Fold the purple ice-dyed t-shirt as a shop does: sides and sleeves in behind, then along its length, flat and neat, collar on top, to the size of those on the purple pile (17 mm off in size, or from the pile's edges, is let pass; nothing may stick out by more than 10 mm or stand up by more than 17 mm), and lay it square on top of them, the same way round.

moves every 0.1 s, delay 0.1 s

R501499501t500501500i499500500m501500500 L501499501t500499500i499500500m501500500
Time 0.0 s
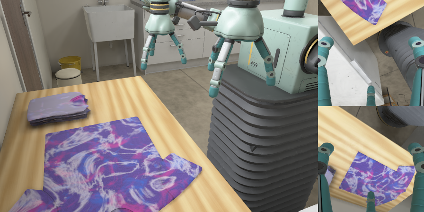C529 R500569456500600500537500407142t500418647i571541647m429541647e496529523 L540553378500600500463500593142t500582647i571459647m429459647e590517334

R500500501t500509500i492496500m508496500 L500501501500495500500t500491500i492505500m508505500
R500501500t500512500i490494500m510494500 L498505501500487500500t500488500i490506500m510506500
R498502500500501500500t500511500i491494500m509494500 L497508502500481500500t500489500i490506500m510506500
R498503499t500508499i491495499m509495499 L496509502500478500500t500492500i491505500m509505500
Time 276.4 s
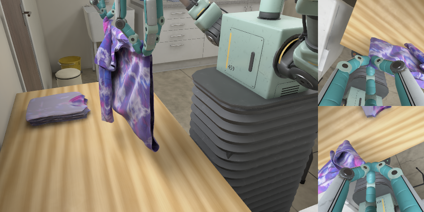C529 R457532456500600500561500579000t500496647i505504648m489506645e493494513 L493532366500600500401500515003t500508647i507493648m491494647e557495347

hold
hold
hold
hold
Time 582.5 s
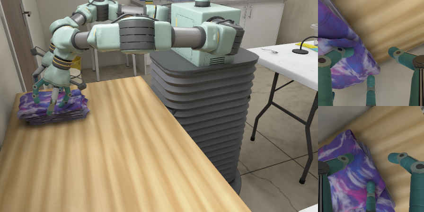C529 R383607485461591484554537576074t500455647i539522647m461522647e430543560 L403606443461591484537500407074t500545647i539478647m461477647e486539418

R504500501 L504501501
R505500501m499503500 L505500502
R507500502 L506500502i502499500
R507499502 L506499502
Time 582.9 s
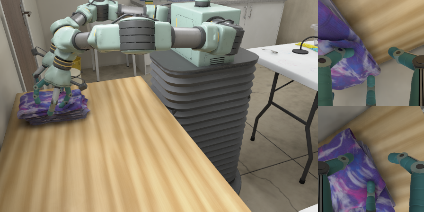C529 R384607485461591484554537575073t500455647i539522647m462522647e430542561 L403607443461591484537500407073t500545647i538478646m461477647e486539418

R507499502 L506499502
R507499501m497504501 L507499502i504499500
R507499501 L506499501
R507499501m496503501 L506499501i505499500
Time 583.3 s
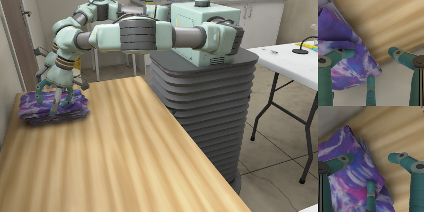C529 R386608486460591484554537576073t500455647i539522647m463522646e430542562 L405607444461591484537500407073t500545647i537477646m461477647e487539417

hold
Rm496503500
Li505500501
Rm495503500
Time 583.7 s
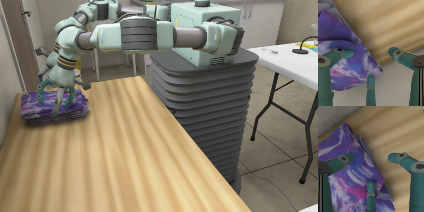C529 R388608486460590484554537576074t500455647i539522647m462523647e430542562 L406607444461591484538500407074t500545647i538477646m461477647e488539416

Li505500501
hold
hold
Li505500501
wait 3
Rm496502501
Li506500500
R501500500
R502501501m496502500
R504501501 L503500500
R506500501 L504500501
R506500501
R506499501m495503501 L504499501
